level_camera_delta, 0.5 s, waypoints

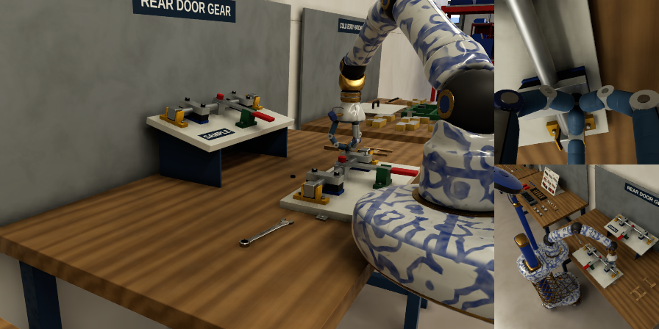R 307 302 1271, 0 100 1, -25 -1 97, 8, tips 0 -11 132, 10 6 132, -11 6 132. Base. Camera 376, 0 26 96, 100 0 0

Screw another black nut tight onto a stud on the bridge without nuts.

R500502500500634500492t500506496i493494494m510495493 B500500500
